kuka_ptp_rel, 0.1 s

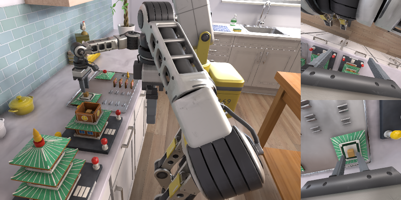R joints 94 34 -95 72 -86 88 -135, 548 -208 995, 0 0 -100, 13 99 0, 34. L joints 156 70 -98 128 -35 115 -110, 200 259 1233, 0 0 -100, 0 100 0, 110. Torso joints 439. Base. Camera 206 669 1516, -1 -84 -55, -100 -2 4

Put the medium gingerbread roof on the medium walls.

R: PTP_REL {A1 -0.86, A2 -0.05, A3 -0.19, A4 -0.04, A5 -0.47, A6 -0.86, A7 0.03}
